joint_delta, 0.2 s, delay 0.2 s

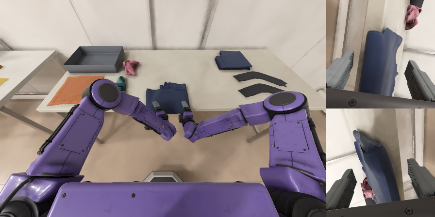R joints 96 33 41 119 -161 -90 68, 538 -131 829, 94 7 -34, -34 0 -94, 87. L joints 101 -7 40 99 -103 -112 87, 537 51 830, 88 34 -32, 34 0 94, 87. Torso joints 713. Base. Head 0 54. Camera 123 0 1419, 58 0 -81, 0 -100 0

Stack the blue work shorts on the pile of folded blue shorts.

R500500500500500500500487 L500499500499500500500488 B500500500 E500499
